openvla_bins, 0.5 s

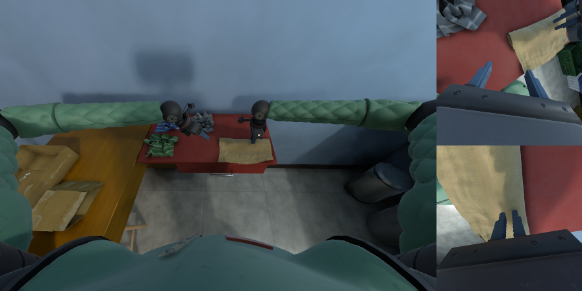R 193 -29 812, 0 61 79, 1 -79 61, 14. L -83 -51 737, 49 39 78, 71 33 -62, 70. Base. Head 0 52. Camera 1433, 0 -61 -79

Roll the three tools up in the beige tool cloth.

118 126 133 129 128 128 145 128 128 128 128 128 128 163 128 128 128 128 128
